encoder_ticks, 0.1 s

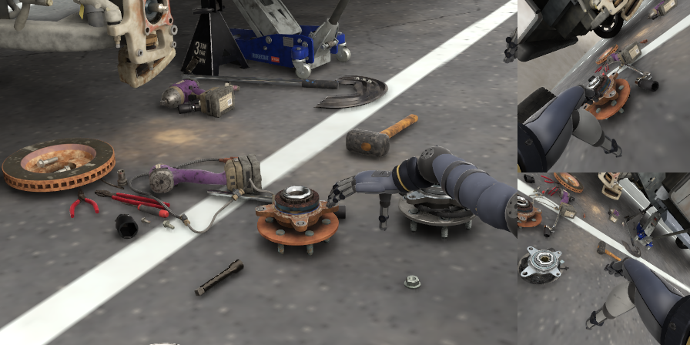R joints 99 54 -93 105 -114 70 -125, 592 -240 364, 0 0 -100, 100 0 0, 96, tips 15 -12 123, 21 106 124, 4 106 125, -13 107 122, -28 104 102. L joints 42 8 -41 55 -21 -52 67, 744 167 97, 34 12 -93, -88 -32 -36, 96, tips 15 12 123, 22 -108 123, 4 -106 125, -13 -107 122, -28 -104 102. Torso joints 11. Camera -197 1280 853, 68 -60 -41, -68 -73 -5
3170,2668,994,3244,754,2845,628,96,15,-12,123,21,106,124,4,106,125,-13,107,122,-28,104,102,2528,2134,1583,2671,1813,1452,2811,96,15,12,123,22,-108,123,4,-106,125,-13,-107,122,-28,-104,102,11

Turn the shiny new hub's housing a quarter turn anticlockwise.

3170,2668,994,3244,754,2845,628,96,15,-12,123,21,106,124,4,106,125,-13,107,122,-28,104,102,2531,2142,1578,2728,1835,1457,2767,96,15,12,123,21,-107,124,4,-106,125,-13,-107,122,-28,-104,102,11
